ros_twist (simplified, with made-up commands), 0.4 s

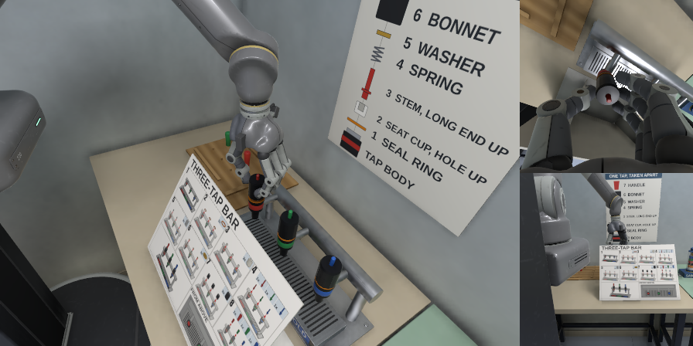R 626 -63 221, 6 -5 -100, 71 -70 8, 36, tips 0 -29 176, 30 23 177, 0 30 178, -30 23 177. Camera 473 -584 703, 22 73 -65, 97 -24 6

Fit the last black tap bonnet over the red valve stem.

twist: {linear: {x: 0.003, y: 0.005, z: 0.000}, angular: {x: 0.01, y: 0.00, z: -1.78}}
gripper: {position: 0.022}
thumb: {thumb_x: 0.000, thumb_y: 0.000, thumb_z: 0.000}
index: {index_x: 0.000, index_y: 0.000, index_z: 0.000}
middle: {middle_x: 0.000, middle_y: 0.000, middle_z: 0.000}
ring: {ring_x: 0.000, ring_y: 0.000, ring_z: 0.000}
